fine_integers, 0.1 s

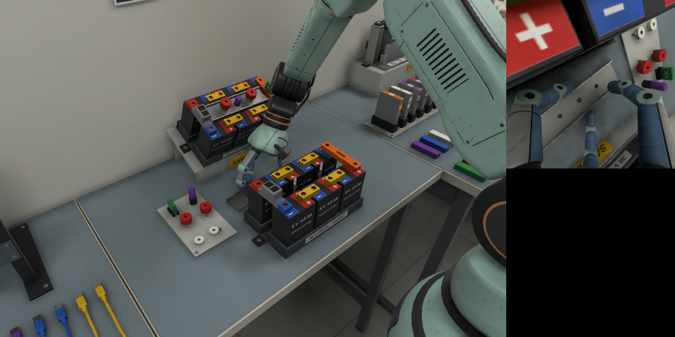R 472 11 23, -4 48 -88, 85 48 23, 59, tips 0 -38 146, 33 18 146, -31 19 146. Base. Camera -11 444 584, 59 -52 -62, -67 -74 -1
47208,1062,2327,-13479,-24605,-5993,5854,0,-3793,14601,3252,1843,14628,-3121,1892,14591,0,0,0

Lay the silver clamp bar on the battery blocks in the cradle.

47241,1103,2187,-13476,-24589,-5997,3282,0,-3111,14502,2413,1375,14419,-2391,1365,14382,1,1,0
